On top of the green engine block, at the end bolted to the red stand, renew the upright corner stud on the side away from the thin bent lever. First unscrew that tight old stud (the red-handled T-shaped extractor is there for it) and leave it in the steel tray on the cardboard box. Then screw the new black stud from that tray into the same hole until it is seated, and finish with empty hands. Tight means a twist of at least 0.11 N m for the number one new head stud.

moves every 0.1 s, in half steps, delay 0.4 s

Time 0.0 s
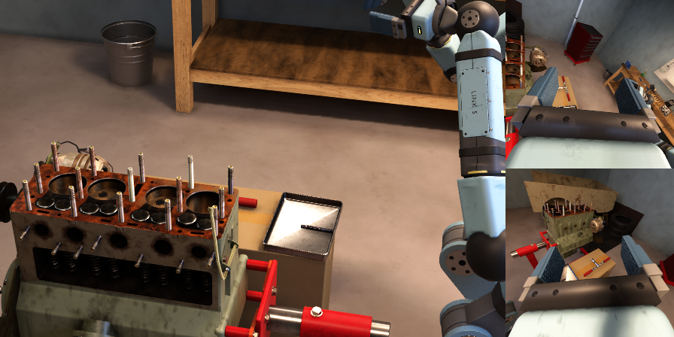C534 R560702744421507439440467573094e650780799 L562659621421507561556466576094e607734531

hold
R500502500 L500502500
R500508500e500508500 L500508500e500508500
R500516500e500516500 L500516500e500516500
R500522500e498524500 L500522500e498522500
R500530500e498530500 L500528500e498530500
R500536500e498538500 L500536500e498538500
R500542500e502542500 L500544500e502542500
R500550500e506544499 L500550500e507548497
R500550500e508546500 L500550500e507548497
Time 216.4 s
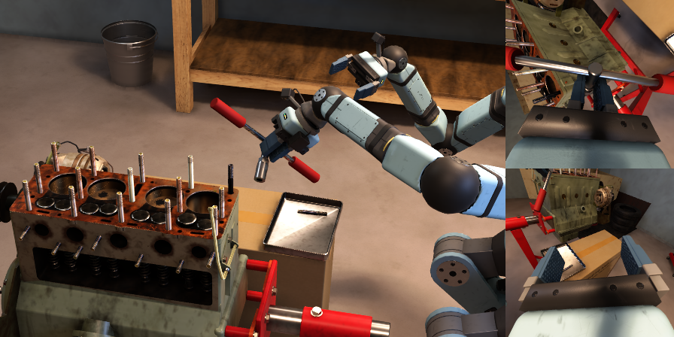C534 R560766744421507439441467573094e650843800 L507763647429570497569571514017e586718563

L476568564467536491500e465524578
L476566564470536489500e468526579
L476566564470536487500
L476566564470538489500
L476568564470538489500
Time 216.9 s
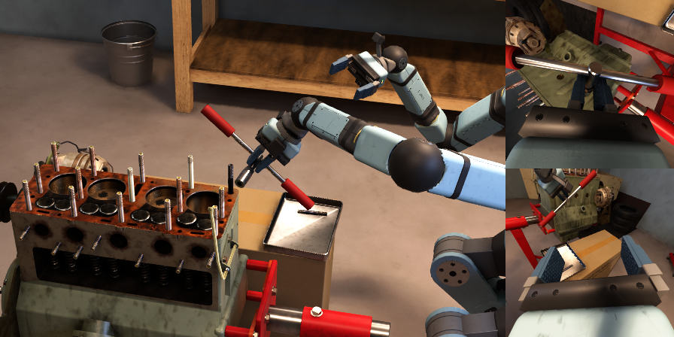C534 R560766744421507439441467573094e650843800 L500783665435575495572560467017e575723584

L476566564472538490500
L476566564472538488500
L476566564472538488500
L476566564472538488500
L474568564474540488500
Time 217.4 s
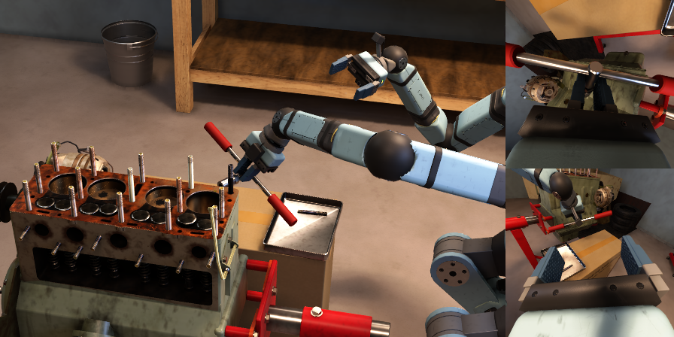C534 R560766744421507439440467573094e650843800 L493803683441581493558536427017e568735606

L476570562476538489500
L481572549483526492500
L487572532491514496500
L493564515496506499500
L499554504
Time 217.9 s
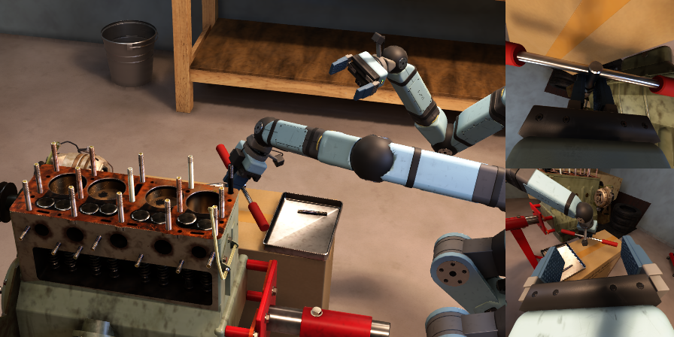C534 R560766744421507439441467573094e650843800 L485823700449586492528508404017e567755631

L500538498
L500526498
L500512500
hold
hold
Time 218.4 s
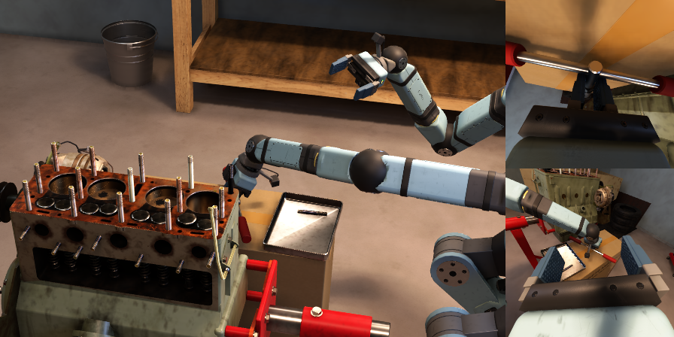C534 R560766745421507439440467573094e650843800 L483842707451586491518500402017e569769640

L500496500
hold
hold
hold
L500500500500500500523
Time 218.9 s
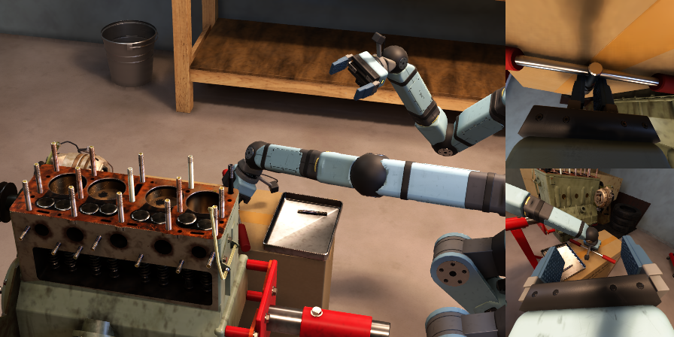C534 R560766744421507439440467573094e650843800 L483844707451586491518500402017e569770641

hold
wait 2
L500498500
L500482500
L502460500502498500500
L504440499515488497500
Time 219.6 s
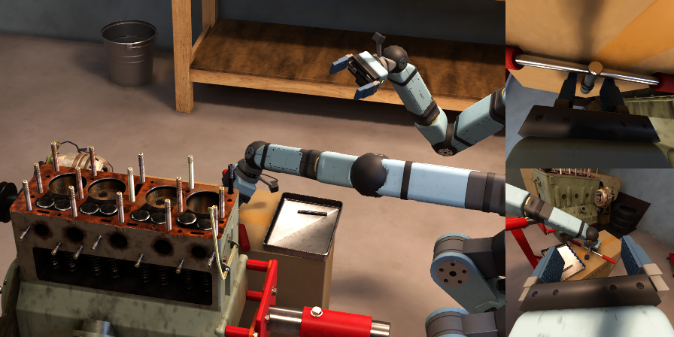C534 R560766744421507439440467573094e650843800 L482844707451587491518500402040e569770641

L505428495532476495500
L506434489543466491500
L509448486550462488500
L510456484550460484500
L510458484549460482500
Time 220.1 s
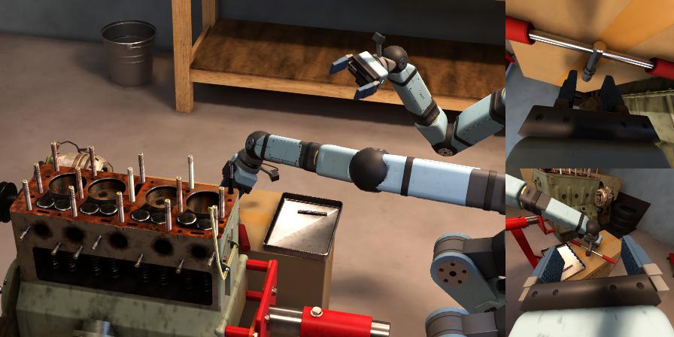C534 R560766744421507439440467573094e650843800 L483832706453588497527512405040e567762634

L512458484547460480500
L512458482546460475500
L512458482545460473500
L512456482543460471500
L512456482542462466500
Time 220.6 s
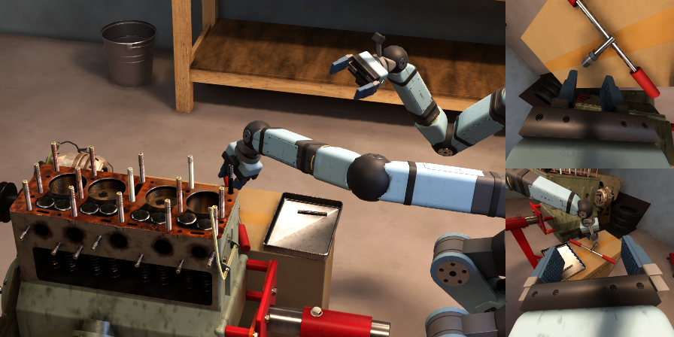C534 R560766744421507439440467573094e650843800 L486818702462590523563543435040e564756615

L512456482541464464500e503504449
L512458484537464461500e505498456
L514456485535464461500e505506456
L512460484530470464500e504508462
L509468486526476467500
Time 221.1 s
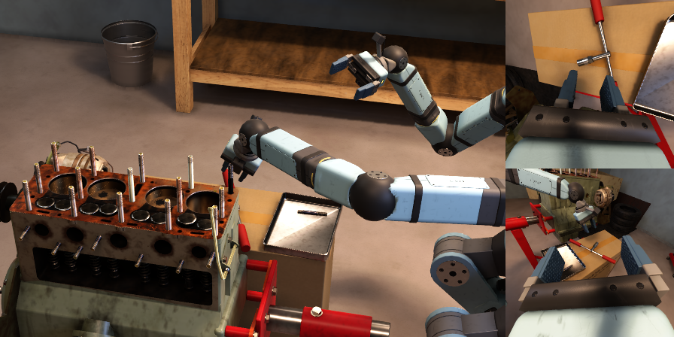C534 R560766744421507439440467573094e650843800 L490806697475585547591536483040e564757599

L508476492520482474500
L506484493514486481500
L503492497
L500496500
L500498500500500500500
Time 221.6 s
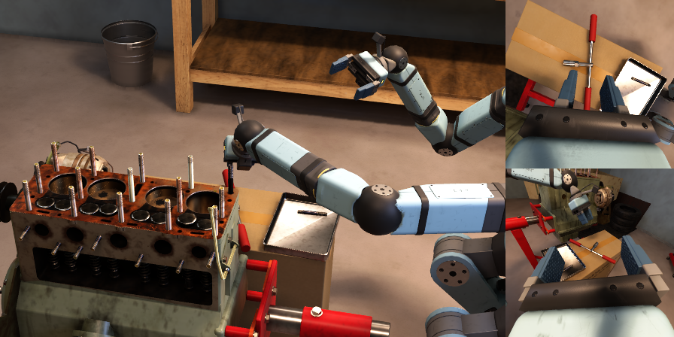C534 R560766744421507439440467573094e650843800 L493796694487576564599505515040e566758590

hold
hold
R500508500e500508500 L500508500e500508502
R500522500e500522500 L500522500e500524502
R500538500e502536500 L498538502e500538502
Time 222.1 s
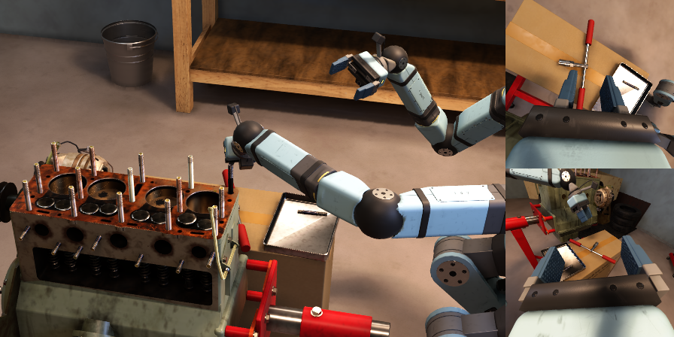C534 R560766744421507439440467573094e650843800 L493795693488574566598500518040e566758588

R500548500e506544499 L498550502e500544502
R500548500e506544499 L500548500e500544500
R500544500e504542499 L500542500e500542500
R500540500e500540500 L500538500e500538500
R500534500e496538501 L500536500e500538500
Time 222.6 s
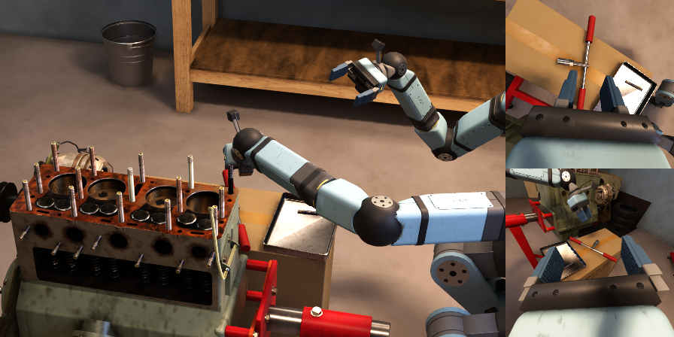C534 R560774744421507439440467573094e651851800 L493803693488575565598500518040e566765589

R500524500e487530501 L500524500e500532500
hold
hold
hold
hold
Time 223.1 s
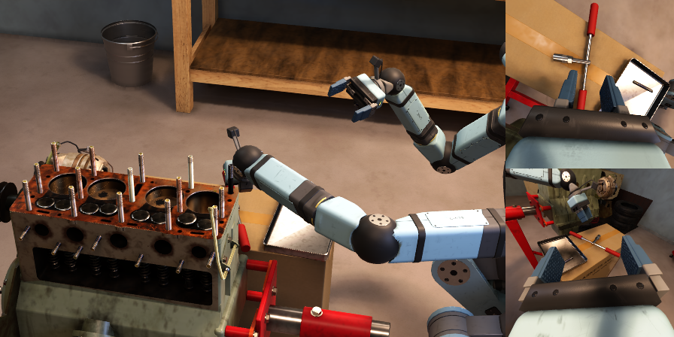C534 R560784744421507439440467573094e650861800 L493813693488575566598500518040e566776589

L500504500
L500510502500500500494
L498536508
L497562512
L497572514500502498500
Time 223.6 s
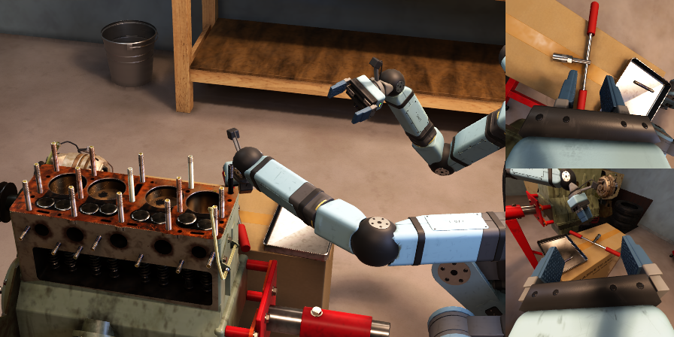C534 R560784744421507439440467573094e650861800 L493813693488575566598500518040e566776589

L497570516
L497570516
L499568514
L498560508
L499548504
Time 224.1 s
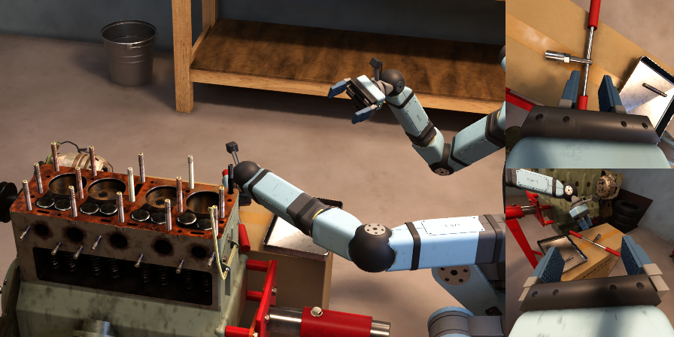C534 R560784744421507439440467573094e650861800 L492828696489574566599500517034e565785593

L500534502
L500524500
hold
hold
hold
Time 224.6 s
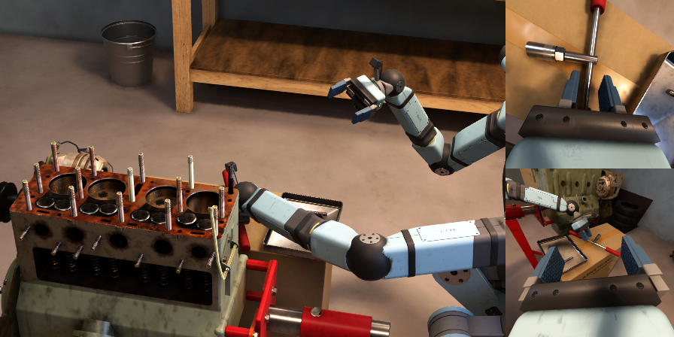C534 R560784744421507439440467573094e650861800 L492843699489574566599500517034e565793596

hold
L500502500500500500466
hold
hold
hold
hold
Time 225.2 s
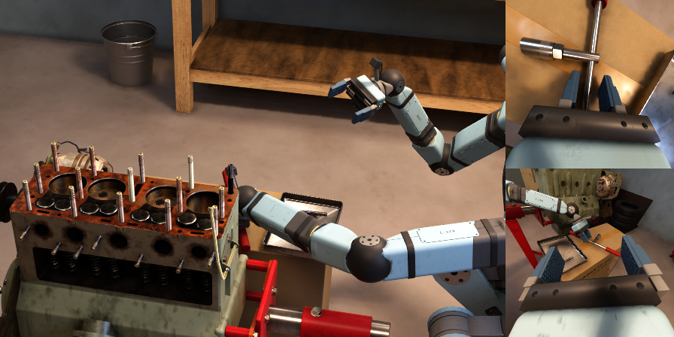C534 R560784744421507439440467573094e650861800 L492844698489574566599500517034e565794596

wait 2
L499492504500498500500
L497484505498492498500
L487484512495480497500
L480488518494470499500e494460527
L479494520494466499500
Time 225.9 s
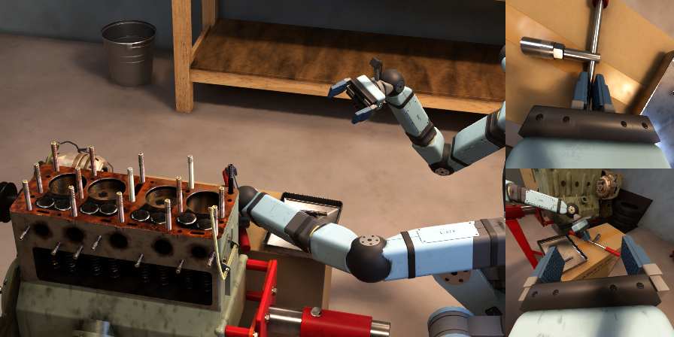C534 R560784744421507439440467573094e650861800 L492844699488575566598500518012e565794596

L479496520493464496500
L477496520494464499500
L477498520494462499500
R500500500 L479498520496464499500
L479498520496464499500
